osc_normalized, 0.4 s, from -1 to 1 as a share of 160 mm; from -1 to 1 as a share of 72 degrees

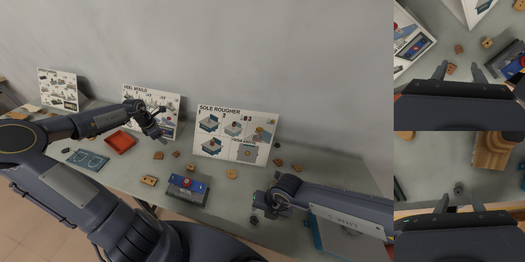R 289 -166 101, 6 -1 -100, -3 -100 1, 52. L 456 336 178, 24 -25 -94, -72 -70 0, 58. Base. Camera 49 26 711, 67 21 -71, 30 -95 0

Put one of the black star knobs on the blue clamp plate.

[-0.082, 0.032, -0.103, 0.003, 0.034, 0.009, 0.06, 0.000, 0.000, 0.000, 0.000, 0.000, 0.000, -0.05, 0.000, 0.000, 0.000]
